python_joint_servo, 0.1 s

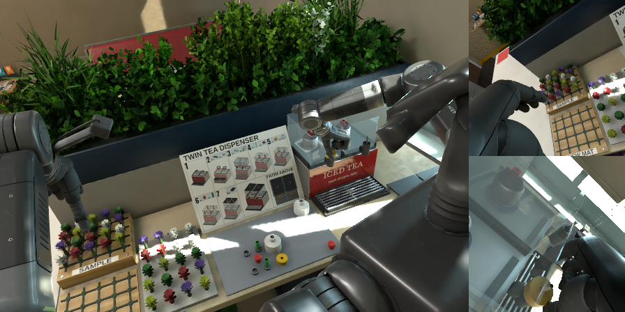R joints 108 33 -120 87 84 -102 145, 501 -298 1017, 0 -3 -100, -11 -99 3, 7, tips -1 32 124, 33 62 125, 6 45 70, -10 42 62, -22 41 56. L joints 10 113 21 94 110 -81 12, 377 464 1313, 0 0 -100, -100 0 0, 96, tips 15 12 123, 21 -106 124, 4 -106 125, -13 -107 122, -28 -104 102. Torso joints 345. Base. Camera -143 393 1670, 74 -36 -56, -51 -85 -13
right.servo_j([1.887, 0.573, -2.100, 1.514, 1.467, -1.789, 2.527])
right.gripper.move(0.007)
right.move_thumb(-0.001, 0.032, 0.124)
right.move_index(0.033, 0.062, 0.125)
right.move_middle(0.006, 0.045, 0.070)
right.move_ring(-0.010, 0.042, 0.062)
right.move_little(-0.022, 0.041, 0.056)
left.servo_j([0.169, 1.979, 0.373, 1.634, 1.925, -1.408, 0.207])
left.gripper.move(0.096)
left.move_thumb(0.015, 0.012, 0.123)
left.move_index(0.021, -0.106, 0.124)
left.move_middle(0.004, -0.106, 0.125)
left.move_ring(-0.013, -0.107, 0.122)
left.move_little(-0.028, -0.104, 0.102)
torso.move(0.345)
base.move(0.000, 0.000, 0.000)

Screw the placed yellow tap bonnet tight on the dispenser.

right.servo_j([1.887, 0.572, -2.099, 1.511, 1.467, -1.788, 2.522])
right.gripper.move(0.000)
right.move_thumb(0.014, 0.043, 0.123)
right.move_index(0.024, 0.048, 0.120)
right.move_middle(0.006, 0.045, 0.069)
right.move_ring(-0.010, 0.042, 0.061)
right.move_little(-0.021, 0.041, 0.056)
left.servo_j([0.168, 1.979, 0.373, 1.634, 1.925, -1.407, 0.207])
